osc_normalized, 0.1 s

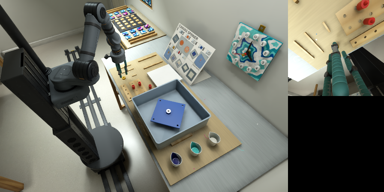R 414 141 887, 0 0 -100, 18 -98 0, 44. Base. Camera 228 -807 1737, 21 60 -77, 90 -43 -9

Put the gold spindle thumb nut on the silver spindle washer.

[0.001, -0.006, -0.045, 0.000, 0.000, 0.000, 0.31, 0.000, 0.000, 0.000]
